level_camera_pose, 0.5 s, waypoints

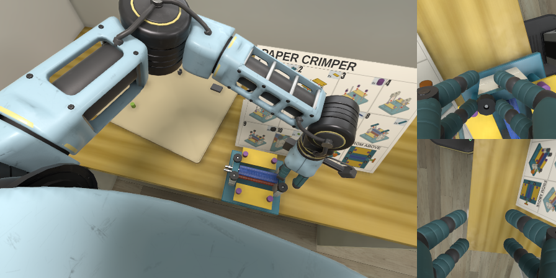R 410 293 79, 0 100 0, 9 0 100, 40, tips 19 -28 131, 19 28 131, -19 28 131, -19 -28 132. L 212 499 159, 6 100 -5, -57 0 -82, 14, tips 19 15 131, 19 -15 131, -19 -17 131, -19 17 131. Base. Head 19 63. Camera 598, 0 89 45, 100 0 0
R603573270500600500509500600040t500500500i500500500m500500500r500500500 L553625290506600495443500418014t500500500i500500500m500500500r500500500 B500500500 E500500

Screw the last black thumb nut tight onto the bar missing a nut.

L553625290506600495443500418028t500507500i500493500m500506496r500494496
